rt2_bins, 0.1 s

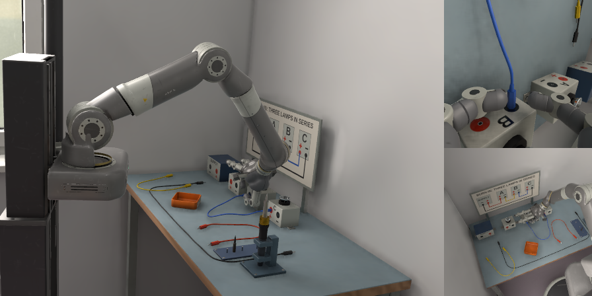R 585 354 852, -20 66 -72, -21 69 69, 23, tips 0 -25 158, 30 124 158, 0 22 160, -30 125 157. Camera 204 -1486 1487, 15 96 -24, 99 -14 7

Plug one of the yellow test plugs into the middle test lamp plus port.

0 119 129 140 123 121 129 216 128 128 128 128 129 127 128 128 128 128 128 128
